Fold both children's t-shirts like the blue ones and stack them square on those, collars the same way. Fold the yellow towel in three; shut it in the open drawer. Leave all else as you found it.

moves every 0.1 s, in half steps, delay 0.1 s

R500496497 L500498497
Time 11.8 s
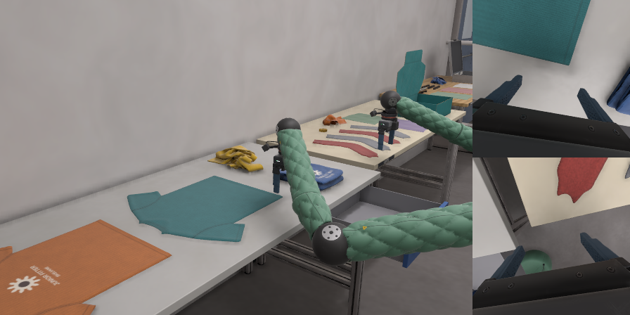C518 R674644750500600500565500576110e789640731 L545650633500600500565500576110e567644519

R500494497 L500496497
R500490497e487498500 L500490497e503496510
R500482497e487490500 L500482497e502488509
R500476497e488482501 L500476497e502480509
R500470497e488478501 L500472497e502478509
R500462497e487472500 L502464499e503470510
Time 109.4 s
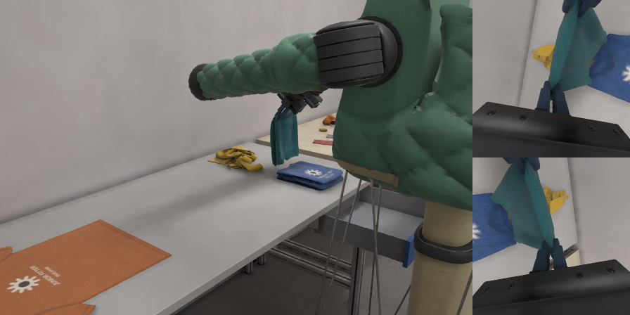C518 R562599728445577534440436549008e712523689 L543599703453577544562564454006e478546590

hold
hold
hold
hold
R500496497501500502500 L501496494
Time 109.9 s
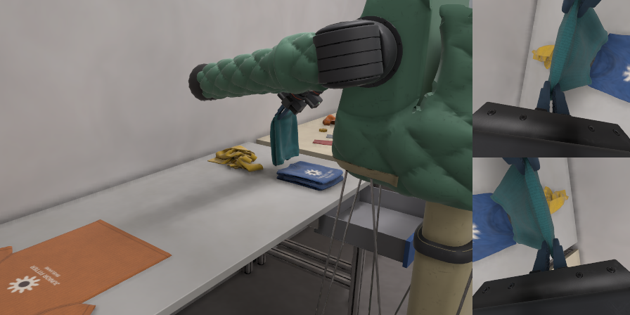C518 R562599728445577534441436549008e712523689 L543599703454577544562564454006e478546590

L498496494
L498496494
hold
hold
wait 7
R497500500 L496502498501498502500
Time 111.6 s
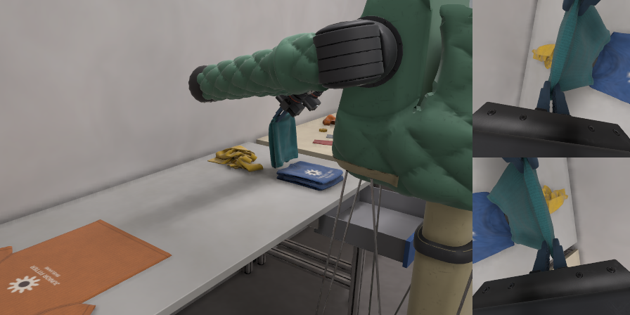C518 R560602730445576535441435549008e710524690 L541603704452576545561565455006e478547590

R519514481502500503500 L520512483
R531510472 L531510472501500502500
R536506471504500502500 L535506469502500503500
R533508471504500502500 L533506471504500505500
R530508473502500503500 L531508472
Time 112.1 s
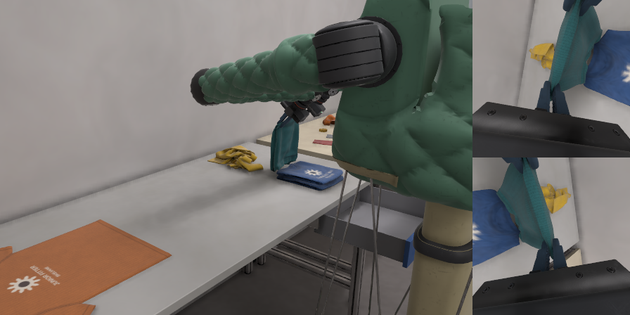C518 R566607725444574537443433548008e714522687 L546607700451574546560567456006e480550590

R528508474502500503500 L528510474502500503500e517508510
R528510474502500503500 L527512475502500503500
R529512476502500503500 L529512476502498503500
R528514477502500503500 L527514475502498503500
R527516475502500503504 L527516475502500503500
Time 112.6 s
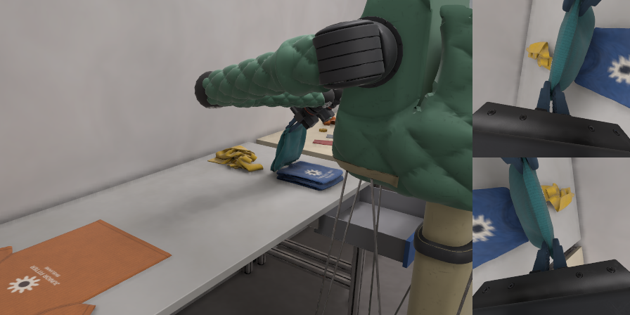C518 R574610719442571539445430546008e720518683 L554611694449571548558570458006e483552592

R525518477 L526518478
R523520478501500502500 L525520479501500502500
R520520480502500503500 L520520480
R517518485 L515518484501500502500
R512512489 L509510488
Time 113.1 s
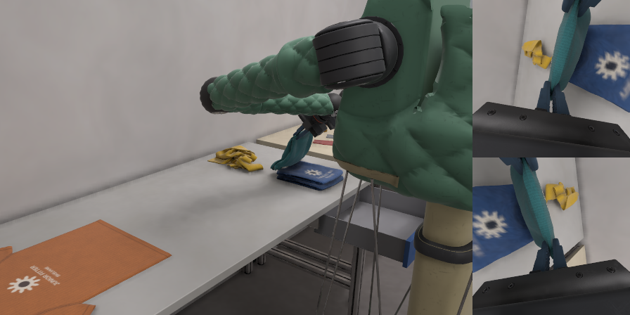C518 R580616714440569540447428545008e723516681 L561617689448570549557571459006e486557592

R507504492 L507506492503500500500
R504500495
hold
hold
hold
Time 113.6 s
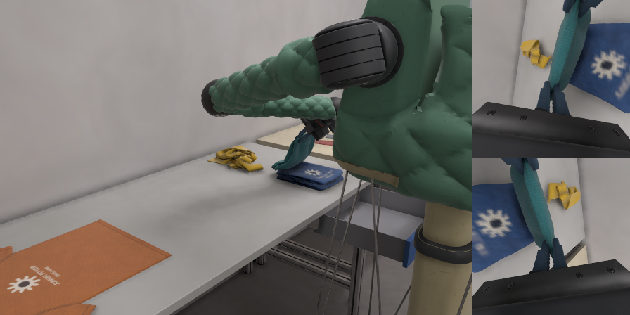C518 R582619712440569540447428545008e723516680 L562619688447569550556572460006e487558592

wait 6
R504500495 L502498493
R507504492503500500500 L506502491e512498509
R512508489 L513508488500500503500e517502510
R518514484501500502500 L518514484
R523518481502500503500 L523518481502500503500
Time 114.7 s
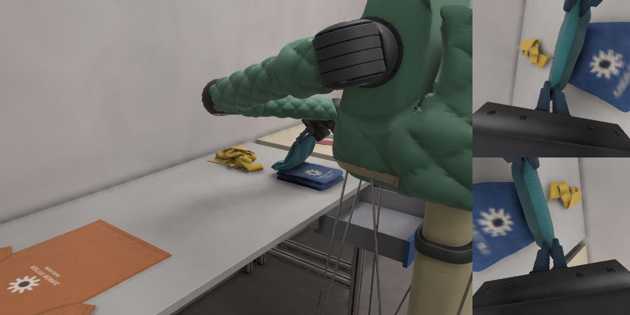C518 R583620711440569540447428545008e724516680 L564620686447569549556572459006e488558593

R525522477502500503500 L525524477
R525526477502500503500 L527526475502498503500
R525528477504500505500 L525526477504498505500
R525526477504500505500 L525526477
R525526477502500503500 L525528477502500503500
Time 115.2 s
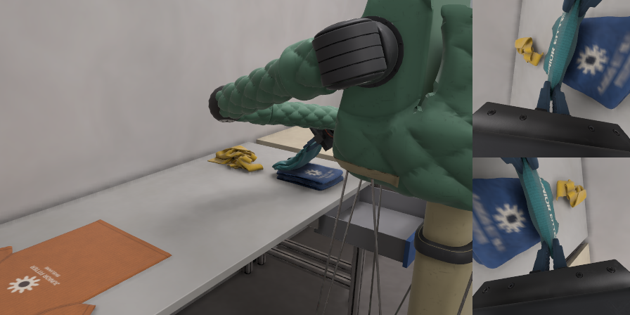C518 R590627706438566542450425543008e725515679 L571627681445566550554575461006e493564594

R525528479502500503500 L523528478505500504500e526516508
R523530481505500504500 L523530478505500504500
R523530481505500504500 L523528481504500505500
R523530481504500505500 L525530479504500505500
R523530481504500505500 L525530479504500505500
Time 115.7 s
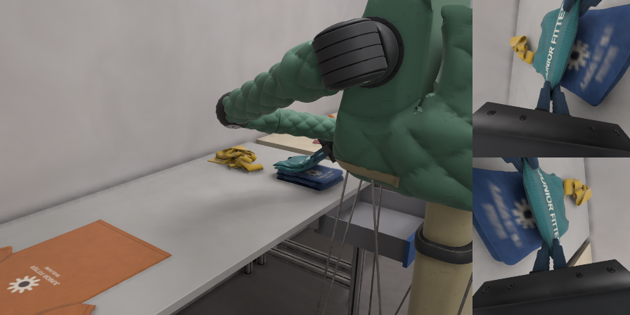C518 R597636701435563543452422541008e725516679 L577636676443563553551578463006e498569595

R523530481504500505500 L522532479504500505500
R523530481505500506500 L520530480504498505500
R520530480506500505500 L520530480504498505500
R517528483505500504500 L520528483504500505500e528536494
R515522487502500503500 L514522485504500505500e523548483
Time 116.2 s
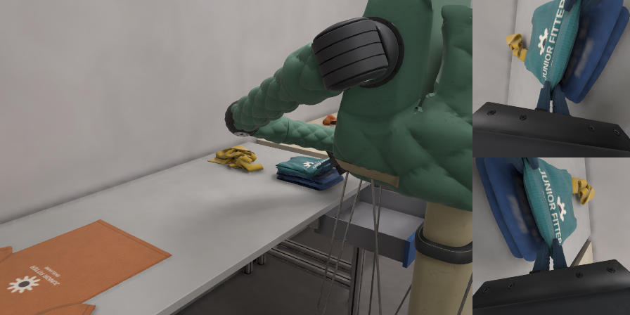C518 R603646696432558546456419538008e723520680 L583646671439558554548581466006e505576595

R510516490502500503500 L509516488502500503500e517546480
R507508492 L504508492e514534485
Le510518493
L502498496
hold
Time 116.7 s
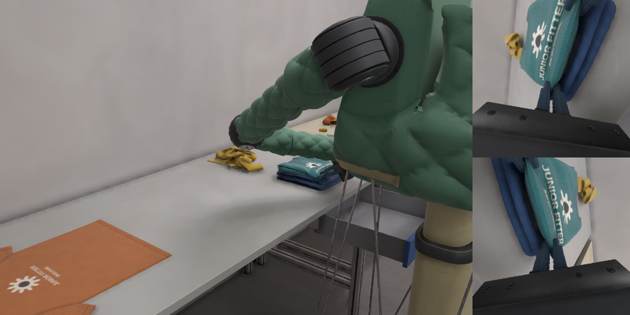C518 R605650694431556546457417537008e722522681 L586650669438556555546583467006e508585591

hold
R502494493500502500520 L504496495503500500521
R506490491 L508492491
R509488488 L512490489
R514488485 L515488487
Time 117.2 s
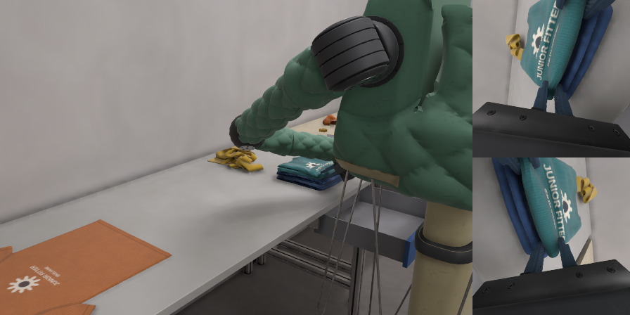C518 R606649694432556547458417537028e723521681 L587649668438556556546583468024e508585591

R515488484 L515488484
R517488485 L515488484
R517490485e510496490 L517490485e510502503
R514492485 L515490487e515500507
R510492487 L513492488
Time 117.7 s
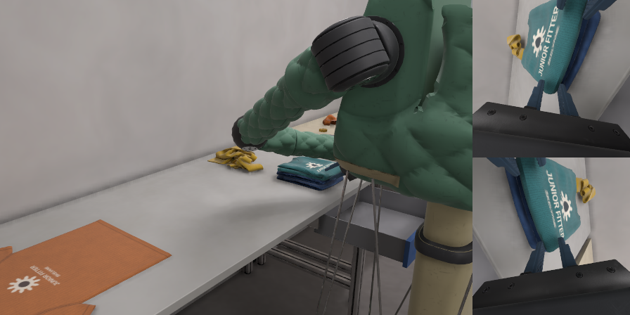C518 R611647690432556547458417537028e725518679 L591647665438556556546583468027e510586591

R512494489 L508494491
L505498494
L502498496
hold
hold
hold
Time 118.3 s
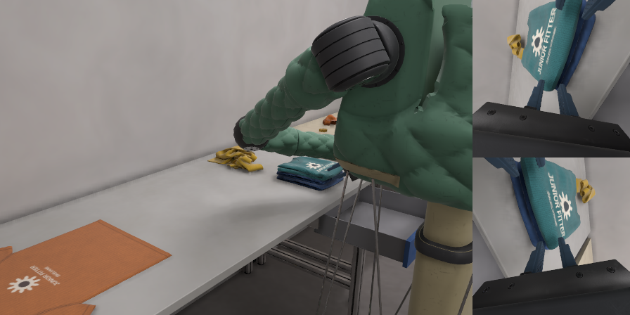C518 R612647689432556547458417537028e727517678 L593647664438555556546583468027e511586592

R500494497498498501500 L500492497499500498500
R502492496496498498500 L501488494496500495500
R504486495494498492500 L502484493494500492500
R504478495492498489500 L501478492492500489500
R505468496488500484500 L501470492488500484500
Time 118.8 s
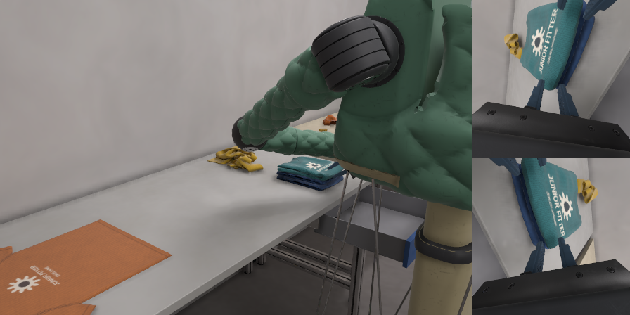C518 R613645688433560544454420540028e728515676 L593644663441560554550580465027e510586591

R504464495486500481500 L500466490486502481500
R505460496485500479500 L498462491485502479500
R503460498485500479500 L496460491483502480500
R502458499485500479500 L496458491483502480500e480498493
R500458500485498479500 L494458492485500479500e478498491
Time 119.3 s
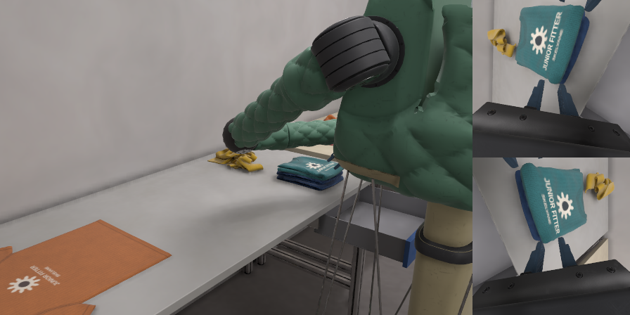C518 R614635688446577534441436549028e732504672 L593635661454577544562563454027e503587587

R497456502485500479500 L491456494485502479500
R495454506482500479500 L485454496485502479500
R490454510482500479500 L477454502483502480500
R482452513485500479500 L471452504483502480500
R477452519485500479500 L466452508485502479500
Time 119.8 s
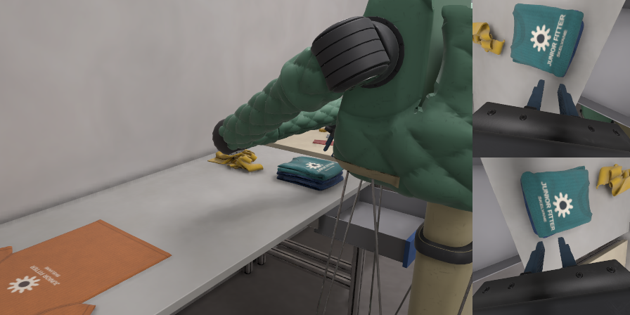C518 R612623691463590521430458557028e729492673 L588623661472591531572542444027e495587583

R473450525482502479500 L461448511485502479500e465470496
R470448527482502479500e488536521 L455448516483502480500e456446505
R464446529483500480500 L450446520483502480500e461456501
R462446533483500480500 L447446519485502479500
R461448534483502480500 L444446519486502481500e468464497
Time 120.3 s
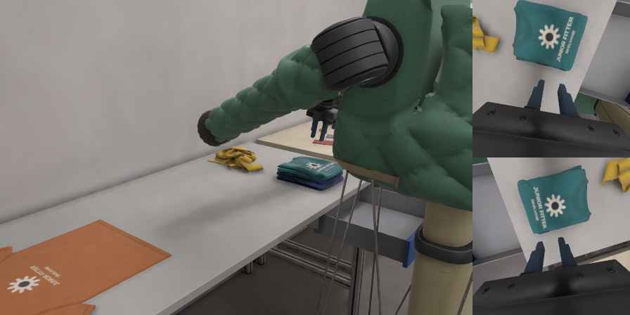C518 R603610699482598506424482563028e725496677 L576610666491598516577517438027e484579580

R464452529487502482500 L449452518487502485500e464444505
R471460524489500486500 L457460516488502487500e476456505
R480472517493500490500 L472472509493502490500
R489482508496500495500 L484480505496502495500
R496490501
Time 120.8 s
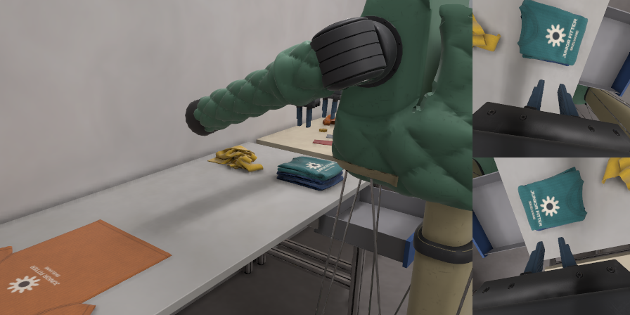C518 R596600707494600495423499564028e719512684 L565600671504600506577501436027e476570579

R499494498
hold
hold
L498498497
hold
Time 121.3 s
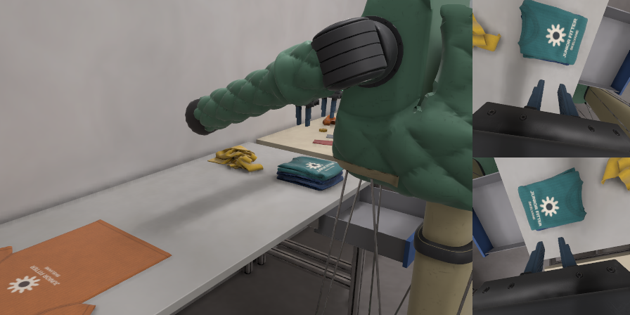C518 R595600707495600495423499564028e718514685 L564600671504600506576501435027e476569579

hold
R500498497 L499498498
hold
R500496497
L499496496
hold
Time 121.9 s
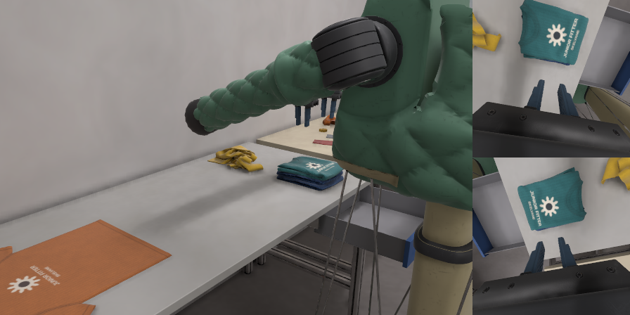C518 R595600707495600495423499564028e718514685 L564600671504600506576501435027e475569579

R499496496500502500512 L499496496500500500512
R497496492 L496496495
R495494486500502500500 L491494494500502500500
R490492480502504499500 L484494492500504500500
R485492473502506499500 L477492489500506500500
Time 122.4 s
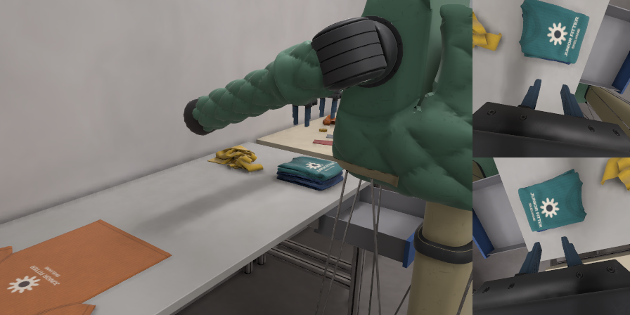C518 R594599706495600495424499565040e718515685 L562599670504600505576500435039e474569578

R482492466500508500500 L468490487500508500500
R477490459500510500500 L459490485500510500500
R473488453500512497500 L454490484500510500500
R468486444500514497500 L447488479500512500500
R464484437502516499500 L441486477498516501500
